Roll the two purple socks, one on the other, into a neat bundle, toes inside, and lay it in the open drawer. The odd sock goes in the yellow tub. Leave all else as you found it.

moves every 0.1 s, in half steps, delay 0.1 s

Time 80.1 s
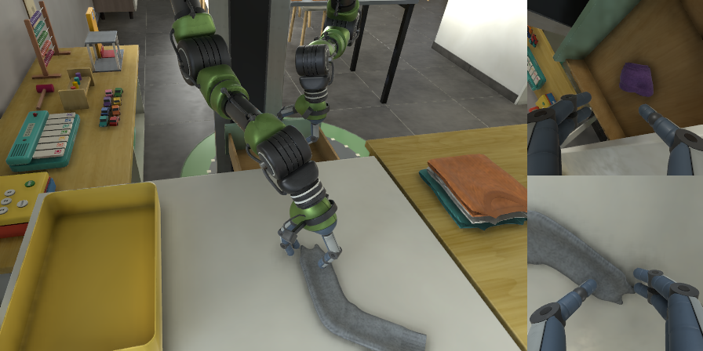C539 R530649370503600498418503557051t500466646i512533647m488534647e470584458 L527646475459589520580545461066t500542645i512459647m488459647e566595555

R497502505
hold
hold
hold
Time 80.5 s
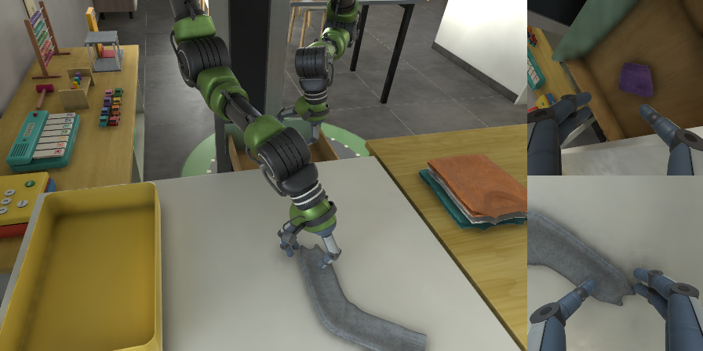C539 R530649370503600498418503557051t500466646i512533647m488534647e470584458 L527647475459589520581545461066t500542645i512459647m488459647e566595555

R499504506500500502500
R499510508503500504500t500501500i500499500m500499500
R502516510503500506500t500505499i500497499m500496499
R502518512503500508500t500504500i500496500m500496500
R504514510503500506500t500506499i500495499m500495499
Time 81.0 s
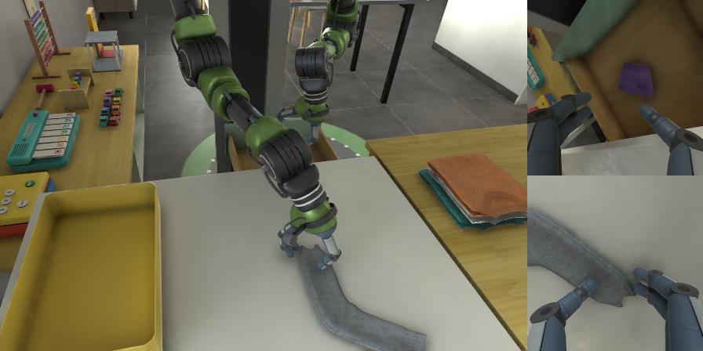C539 R530651370501600499418501557049t500467646i512533647m488533647e471584458 L527647475459589520581545461066t500542645i512459647m488459647e566595555

R503510506t500513497i500489498m500489498
R505504503502500502500t500501500i500499500m500499500
R504502501t500508498i500494499m500493499
R504500501t500517494i500486497m500486496
